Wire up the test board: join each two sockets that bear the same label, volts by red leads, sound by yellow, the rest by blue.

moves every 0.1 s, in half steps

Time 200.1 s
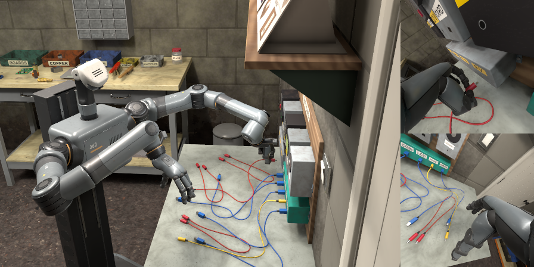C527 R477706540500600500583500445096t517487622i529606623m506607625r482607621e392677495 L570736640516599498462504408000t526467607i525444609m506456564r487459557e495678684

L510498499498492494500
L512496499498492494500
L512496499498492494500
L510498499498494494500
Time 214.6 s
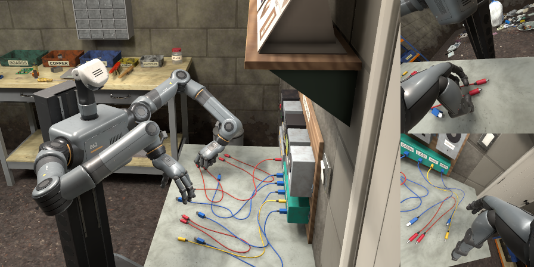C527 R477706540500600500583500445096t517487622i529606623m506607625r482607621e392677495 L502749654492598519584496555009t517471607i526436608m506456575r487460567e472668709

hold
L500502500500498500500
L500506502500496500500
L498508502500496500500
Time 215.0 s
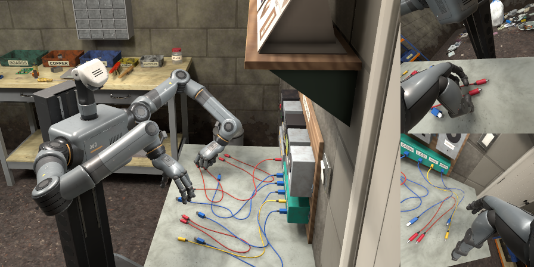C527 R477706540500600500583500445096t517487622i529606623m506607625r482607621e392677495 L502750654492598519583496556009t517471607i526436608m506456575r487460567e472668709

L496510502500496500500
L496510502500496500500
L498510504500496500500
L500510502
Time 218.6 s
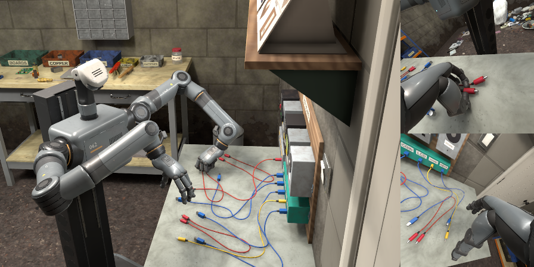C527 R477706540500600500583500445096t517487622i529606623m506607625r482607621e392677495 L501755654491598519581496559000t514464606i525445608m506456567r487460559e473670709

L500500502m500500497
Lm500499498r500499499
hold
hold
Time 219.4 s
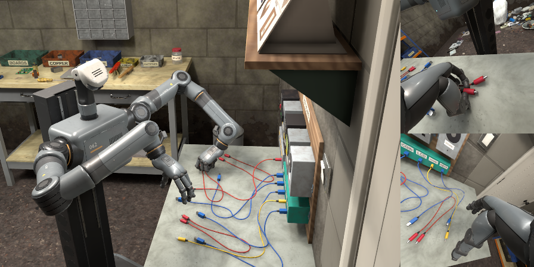C527 R477706540500600500583500445096t517487622i529606623m506607625r482607621e392677495 L501755654491598519581496559000t513464606i525445608m506455564r487458557e473670709

hold
hold
Lt509482491r500499499
Lt514482491i499518488
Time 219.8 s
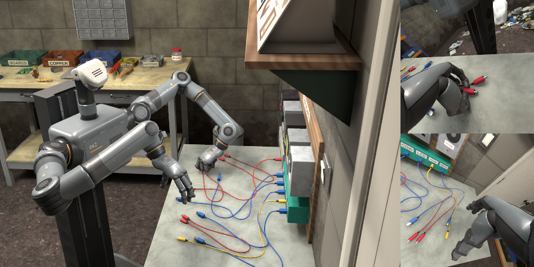C527 R477706540500600500583500445096t517487622i529606623m506607625r482607621e392677495 L501755654491598519581496559000t513464606i525445608m506455564r486457557e473670709

hold
hold
Lt511481490
Lt510481489
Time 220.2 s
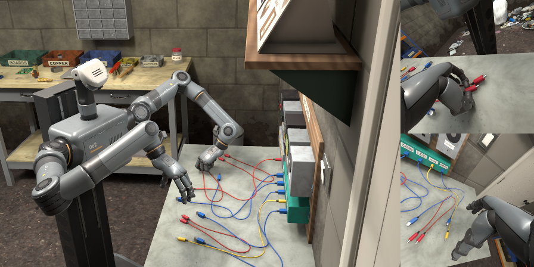C527 R477706540500600500583500445096t517487622i529606623m506607625r482607621e392677495 L501755654491598519581496559000t523466608i525444610m506455564r486457556e473670709

hold
hold
hold
hold
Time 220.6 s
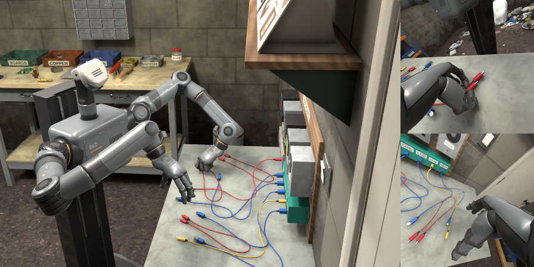C527 R477706540500600500583500445096t517487622i529606623m506607625r482607621e392677495 L501755654491598519581496559001t529467607i525444610m506455564r486457556e473670709

hold
hold
hold
hold
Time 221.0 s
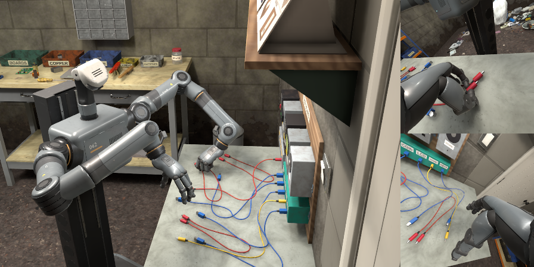C527 R477706540500600500583500445096t517487622i529606623m506607625r482607621e392677495 L501755654491598519581496559001t529467607i525444610m506455564r486457556e473670709

hold
hold
hold
hold
hold
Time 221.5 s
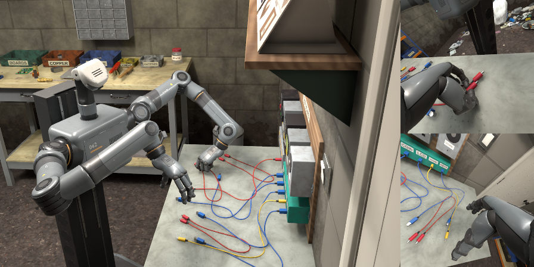C527 R477706540500600500583500445096t517487622i529606623m506607625r482607621e392677495 L501755654491598519581496559001t529467607i525444610m506455564r486457556e473670709

hold
hold
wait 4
L500474500
L500440498
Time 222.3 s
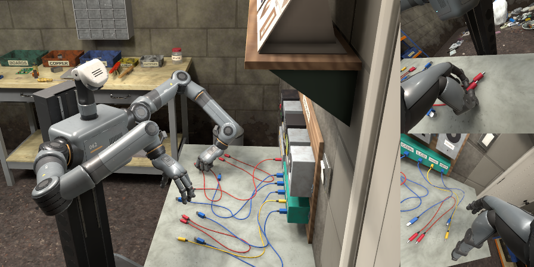C527 R477706540500600500583500445096t517487622i529606623m506607625r482607621e392677495 L501753654491598519581496559000t530467607i525445610m506455564r486457556e472669710

L501406492504500494500
L501386488509504487500
L501378484514510479500
L501376482518514475500
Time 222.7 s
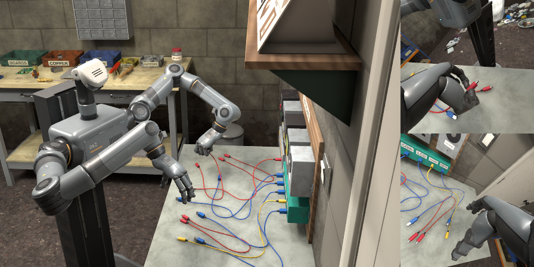C527 R477706540500600500583500445096t517487622i529606623m506607625r482607621e392677495 L502730652501597525582485555000t531467607i525445610m506455564r486457556e466661711

L497376490518518467500
L492380503519520459500
L485382517520524451500
L482382527520526447500e433470515
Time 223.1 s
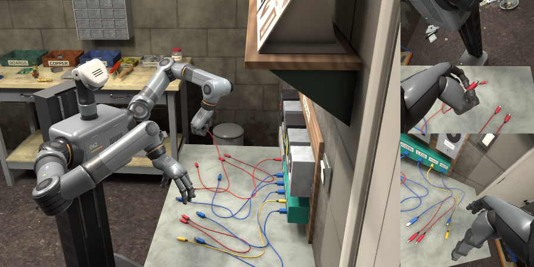C527 R477706540500600500583500445096t517487622i529606623m506607625r482607621e392677495 L501703653535587535579453538000t531467607i525445610m506455564r486457556e458654712

L485386535520526445500e427478517
L493390540520524445500e425486517
L501390540522524447500
L507390537522524447500
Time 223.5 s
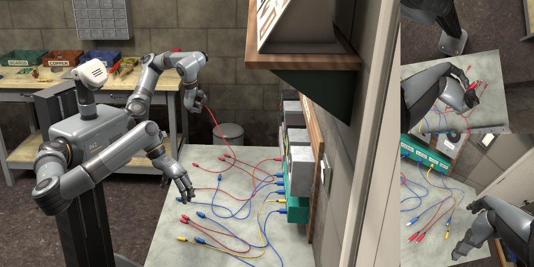C527 R477706540500600500583500445096t517487622i529606623m506607625r482607621e392677495 L500681660569563536561423519000t531466607i525445610m506455564r486457556e441650716

L516390529524524448500
L522390522524522448500
L525390512526520450500
L526394504526520452500
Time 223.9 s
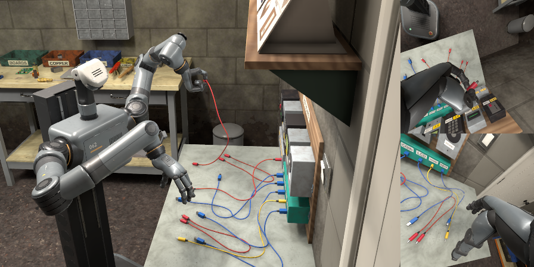C527 R477706541500600500583500445096t517487622i529606623m506607625r482607621e392677495 L506652666594520528523403493000t531466607i525445610m506455564r486457556e434651717

L522402500525518456500
L516410499523514460500
L510420499521510465500e508506505
L508430501518510471500e526514506
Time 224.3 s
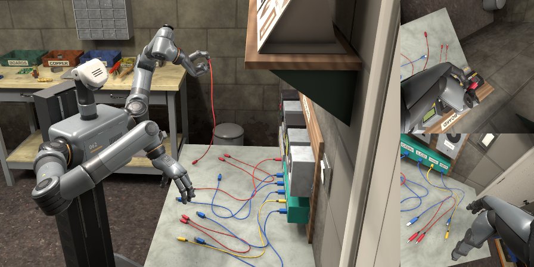C527 R477706540500600500583500445096t517487622i529606623m506607625r482607621e392677495 L509630666597487518491404475000t531466607i525445610m506455564r486457556e433651717

L508436501518508473500e520512505
L506438500518508475500
L502434498520508477500
L502428498520506477500
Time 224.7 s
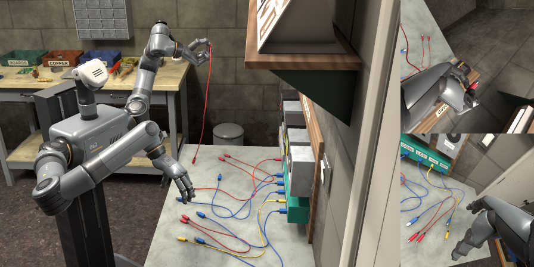C527 R477706540500600500583500445096t517487622i529606623m506607625r482607621e392677495 L511615666594467508472411463000t531466607i525445610m506455564r486457556e436652718

L504416498524508478500
L504408498525508482500
L504416498523508490500
L504434496518506495500
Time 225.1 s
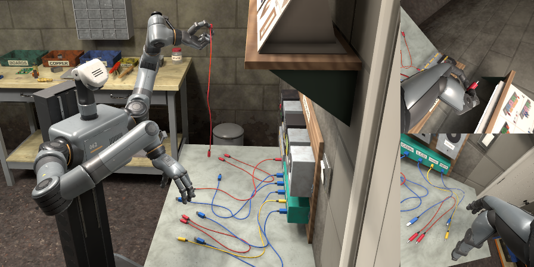C527 R477706540500600500583500445096t517487622i529606623m506607625r482607621e392677495 L511596665589455496460423451000t531466607i525445610m506455564r486457556e438650716

L502462498510504497500
hold
L500498500
hold
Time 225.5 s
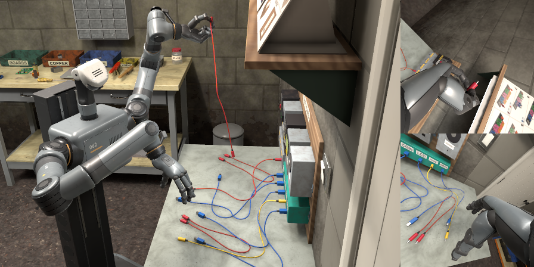C527 R477706540500600500583500445096t517487622i529606623m506607625r482607621e392677495 L511591665589454493458426448000t531466607i525445610m506455564r486457556e439648715

hold
hold
hold
hold
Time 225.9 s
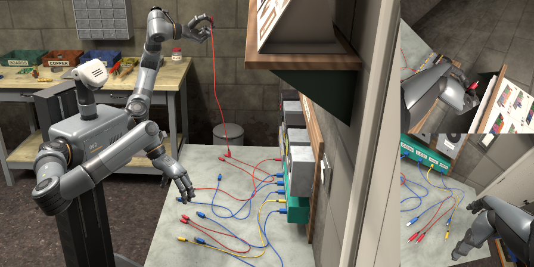C527 R477706540500600500583500445096t517487622i529606623m506607625r482607621e392677495 L511591664589454493458426448000t531466607i525445610m506455564r486457556e439648715

hold
hold
hold
hold
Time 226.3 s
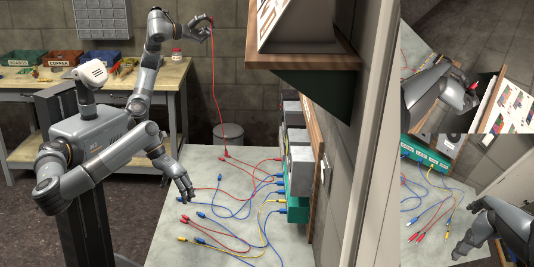C527 R477706540500600500583500445096t517487622i529606623m506607625r482607621e392677495 L512591664589454493458426448000t531466607i525445610m506455564r486457556e439648715

hold
hold
hold
L485520487504506500500
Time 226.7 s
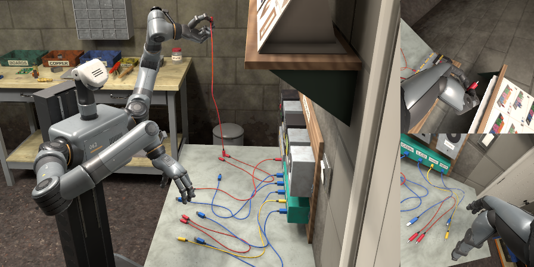C527 R477706540500600500583500445096t517487622i529606623m506607625r482607621e392677495 L512591664589454493458426448000t531466607i525445610m506455564r486457556e439648715

L470540476508514503500
L466552473510516505500e489534519
L472556474512516507500e501536518
L482550479511514509500e501530514
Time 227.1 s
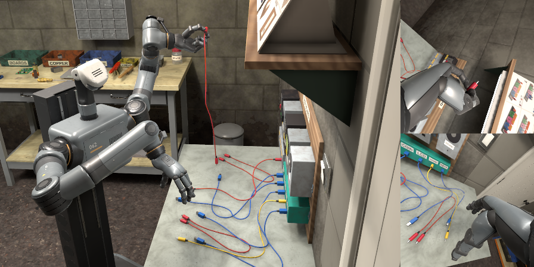C527 R477706540500600500583500445096t517487622i529606623m506607625r482607621e392677495 L505602659588457480454428448000t531466607i525445610m506455564r486457556e437656719

L491542483509510509500e503524510
L495534486507508509500e510520507
L497532486507508509500e506514504
L501534486507508511500
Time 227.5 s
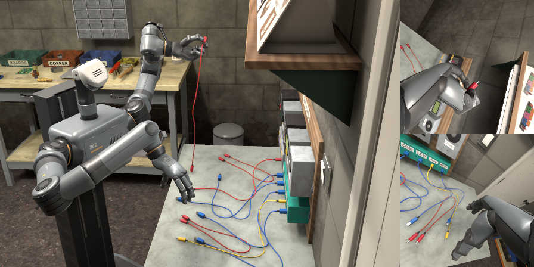C527 R477706540500600500583500445096t517487622i529606623m506607625r482607621e392677495 L504611655589465471454429446000t531466607i525445610m506455564r486457556e438660721

L505540482509510513500
L516552473513514519500
L529564462516518523500
L544572445518522527500
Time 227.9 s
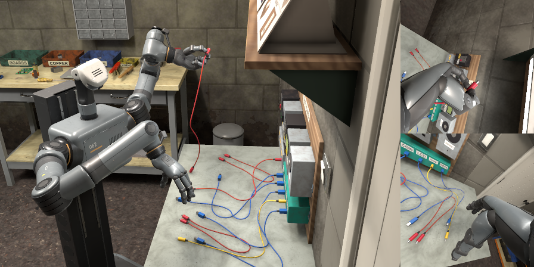C527 R477706541500600500583500445096t517487622i529606623m506607625r482607621e392677495 L507622649589479459458429444000t531466607i525445610m506455564r486457556e437661722

L553574430520524530500
L560568418520524528500
L564562414520524524500
L570562419524524524500
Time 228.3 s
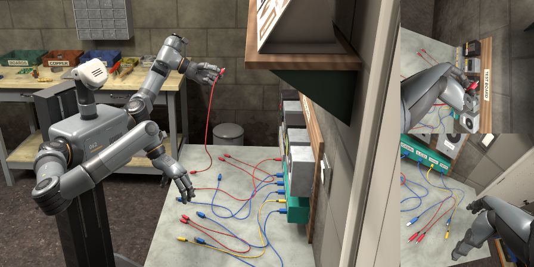C527 R477706540500600500583500445096t517487622i529606623m506607625r482607621e392677495 L520638631582504443462430440000t531466607i525445610m506455564r486457556e453656716

L575564429530522524500
L582570446538520525500
L587576462544520523500
L588580482546522525500
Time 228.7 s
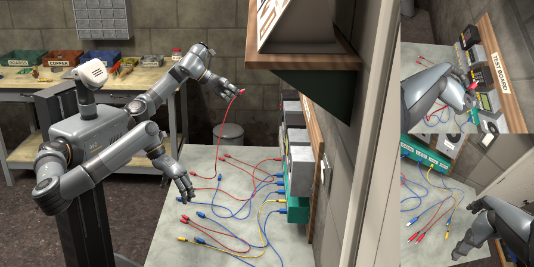C527 R477706540500600500583500445096t517487622i529606623m506607625r482607621e392677495 L535652618570532436464439429000t531466607i525445610m506455564r486457556e474659705

L586584498548522526500
L577590514550520528500e538516469
L564598525550520530500
L543600539544518529500
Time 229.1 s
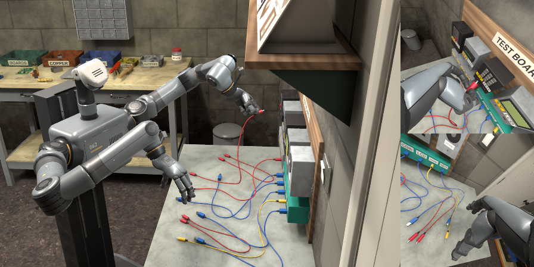C527 R477706540500600500583500445096t517487622i529606623m506607625r482607621e392677495 L552673619550567445461460417000t531466607i525445610m506455564r486457556e483663697

L526604552538514531500
L507602563532506528500
L497600568528502526500
L493598570526500524500
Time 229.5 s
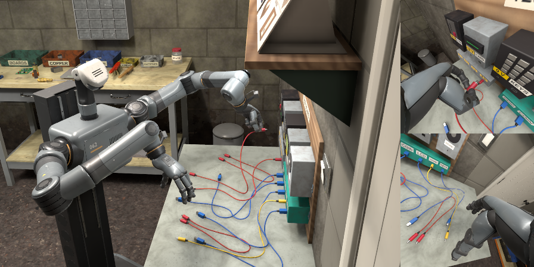C527 R477706540500600500583500445096t517487622i529606623m506607625r482607621e392677495 L556699633526590466462477411000t531466607i525445610m506455564r486457556e484666698

L493598572524498522500
L497600572525498514500
L507600569526498506500
L530594562528498500500
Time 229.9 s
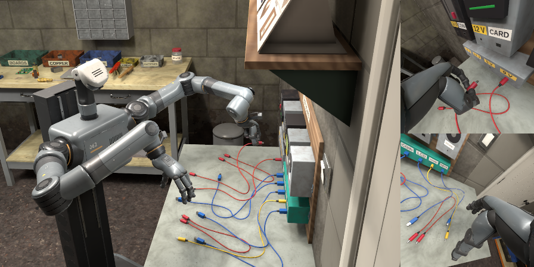C527 R477706540500600500583500445096t517487622i529606623m506607625r482607621e392677495 L556722649516598484465491407000t531466607i525445610m506455564r486457556e482669701

L548586552527498494500
L560560530519498493500
L561528512
L544508501
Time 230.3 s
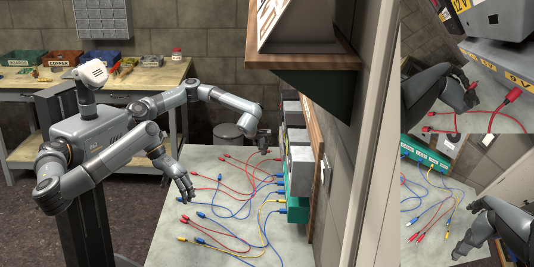C527 R477706540500600500583500445096t517487622i529606623m506607625r482607621e392677495 L568735657518598498466505406000t531466607i525445610m506455564r486457556e487675696

L522500498
L508496497
hold
hold
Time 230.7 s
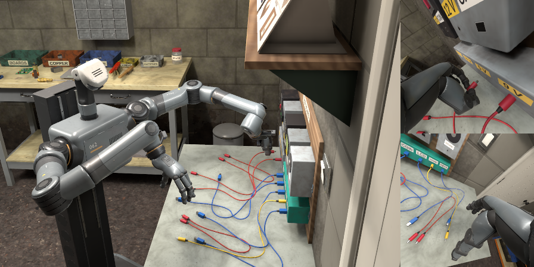C527 R477706540500600500583500445096t517487622i529606623m506607625r482607621e392677495 L571735657519598498466505406000t531466607i525445610m506455564r486457556e489676694

hold
hold
hold
L500498500
hold
L500498500
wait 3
L506500500502504504500
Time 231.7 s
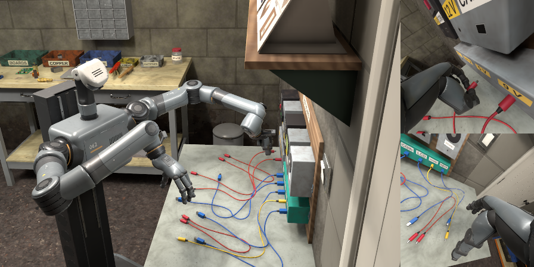C527 R477706540500600500583500445096t517487622i529606623m506607625r482607621e392677495 L571735657519598498466505406000t531466607i525445610m506455564r486457556e489676694

L512500499502506506500
L514500497501508508500
L514498497501508508500
L512498497502506504500
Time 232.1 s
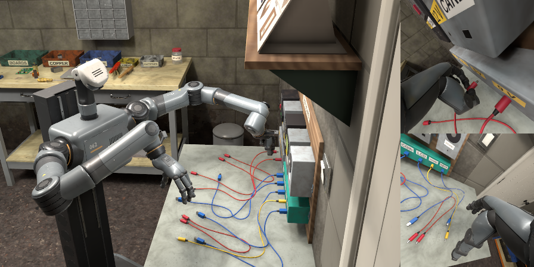C527 R477706540500600500583500445096t517487622i529606623m506607625r482607621e392677495 L574735657513599498461504408000t531466607i525445610m506455564r486457556e490677692

L508500499
L506500498
L506500498
L506500500
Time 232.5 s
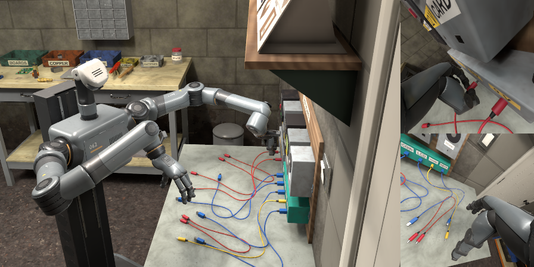C527 R477706540500600500583500445096t517487622i529606623m506607625r482607621e392677495 L575735656513599499460504409000t531466607i525445610m506455564r486457556e491677691

L506498500
hold
hold
L500500500
